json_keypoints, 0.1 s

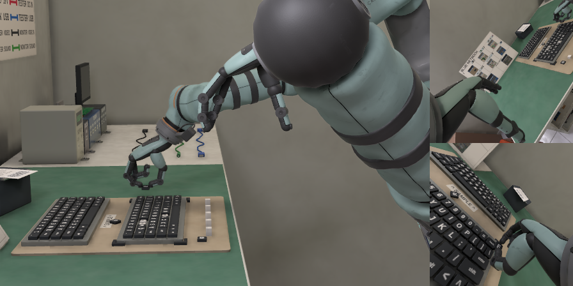R 659 -354 856, 0 0 -100, 99 15 0, 5, tips 14 26 90, 15 51 91, 5 37 56. L 384 128 1064, 0 0 -100, -100 0 0, 81, tips 13 10 103, 18 -89 104, 3 -90 105. Base. Camera 274 975 1183, 17 -97 -17, -98 -17 -1
{"right": {"points": [659.2, -354.2, 975.9, 647.2, -356.1, 855.9, 671.8, -352.5, 856.0], "thumb": [14.4, 26.1, 90.2], "index": [15.0, 50.7, 91.2], "middle": [5.5, 36.5, 56.0]}, "left": {"points": [384.3, 127.5, 1184.1, 333.8, 127.8, 1064.2, 434.4, 127.7, 1064.0], "thumb": [12.8, 10.4, 103.3], "index": [17.8, -89.1, 104.2], "middle": [3.4, -89.6, 105.2]}, "base": [0.0, 0.0, 0.000]}

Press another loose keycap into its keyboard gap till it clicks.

{"right": {"points": [646.8, -300.6, 977.1, 637.1, -302.1, 857.0, 656.9, -298.9, 857.1], "thumb": [14.6, 29.0, 89.1], "index": [15.0, 48.1, 90.0], "middle": [5.4, 36.5, 56.5]}, "left": {"points": [384.4, 127.8, 1184.1, 333.7, 127.9, 1064.3, 434.3, 127.8, 1063.9]}, "base": [0.1, 0.0, 0.000]}
